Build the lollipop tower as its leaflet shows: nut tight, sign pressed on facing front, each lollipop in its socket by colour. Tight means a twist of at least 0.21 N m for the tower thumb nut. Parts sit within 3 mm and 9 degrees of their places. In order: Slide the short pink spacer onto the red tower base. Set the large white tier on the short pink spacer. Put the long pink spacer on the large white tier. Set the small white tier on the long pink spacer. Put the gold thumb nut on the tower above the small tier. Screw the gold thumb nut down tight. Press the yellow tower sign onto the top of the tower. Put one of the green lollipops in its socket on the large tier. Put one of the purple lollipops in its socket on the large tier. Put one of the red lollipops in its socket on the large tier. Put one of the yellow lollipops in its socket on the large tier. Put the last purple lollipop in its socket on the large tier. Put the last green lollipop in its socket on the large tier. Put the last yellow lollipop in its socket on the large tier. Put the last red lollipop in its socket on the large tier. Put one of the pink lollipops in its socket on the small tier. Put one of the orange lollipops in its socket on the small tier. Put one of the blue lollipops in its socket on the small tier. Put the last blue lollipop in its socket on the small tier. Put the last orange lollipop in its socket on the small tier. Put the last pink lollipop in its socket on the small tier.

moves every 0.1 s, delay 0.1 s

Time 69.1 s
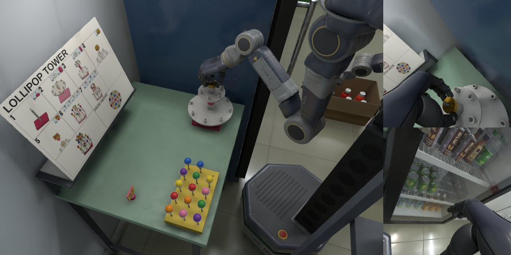C551 R639715470500600500434500575096t515488623i521606624m504606625r487607622l472604602e712626411 L519672437501600500594499465025t515474624i524433625m506434626r490460565l479461559e585661376

L501499500500510500500t501483496i499508498r500500497l501500497
L501499500500527500500t501484496m500508497r500500497
L501500500500543500500r500500497l501499498
L501500500501550500500t500485496r500500497l500499498
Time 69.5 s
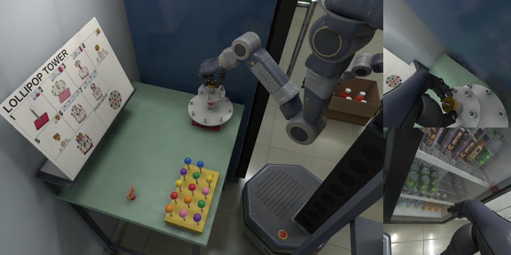C551 R639715470500600500434500575096t515488623i521606624m504606625r487607622l472604602e712626411 L519672437501600499574499432023t516472624i524434625m506434625r490460561l479461556e586661377

L501500500501552500500r500500497l500500498
L502500501500555500500l500500498
L502500501500557500500r500499498l500499498
L502499500501545500500
